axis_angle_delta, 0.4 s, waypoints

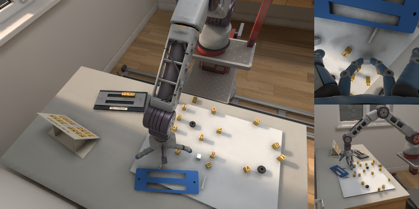R 942 -30 45, -1 -1 -100, 48 -88 0, 126, tips 18 -98 131, 18 104 128, -18 15 149, -18 -15 149. Camera 1184 109 758, -50 -29 -82, -39 92 -8

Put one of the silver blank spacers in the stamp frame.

position: -2.0 -4.1 4.0; rotation: 0.02 0.00 -1.00 11.9; index: 0.0 0.0 0.1; middle: 0.0 -1.1 -0.3; ring: 0.0 1.0 -0.4
